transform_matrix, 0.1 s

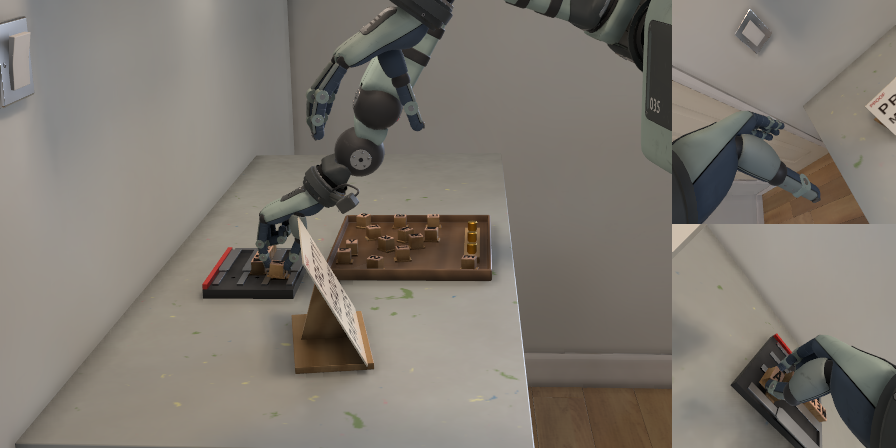R 607 -238 46, 15 -4 -99, 97 -19 16, 8, tips 13 25 104, 13 52 105, 6 38 52, -8 36 47. L 520 214 328, 0 0 -100, -100 0 0, 81, tips 13 10 103, 18 -89 104, 3 -89 105, -11 -90 102. Base. Camera 642 1304 540, -8 -96 -28, -100 9 -4
right matrix: 0.191 0.970 0.150 0.607 0.982 -0.186 -0.044 -0.238 -0.015 0.156 -0.988 0.046; gripper: 0.008; thumb: 0.013 0.025 0.104; index: 0.013 0.052 0.105; middle: 0.006 0.038 0.052; ring: -0.008 0.036 0.047
left matrix: 0.000 -1.000 -0.002 0.520 -1.000 0.000 -0.001 0.214 0.001 0.002 -1.000 0.328; gripper: 0.081; thumb: 0.013 0.010 0.103; index: 0.018 -0.089 0.104; middle: 0.003 -0.089 0.105; ring: -0.011 -0.090 0.102
base: 0.000 0.000 0.000

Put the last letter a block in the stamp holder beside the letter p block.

right matrix: 0.192 0.970 0.152 0.605 0.981 -0.187 -0.045 -0.249 -0.015 0.158 -0.987 0.044; gripper: 0.000; thumb: 0.014 0.038 0.100; index: 0.015 0.039 0.100
left matrix: 0.000 -1.000 -0.002 0.521 -1.000 0.000 0.000 0.214 0.000 0.002 -1.000 0.328
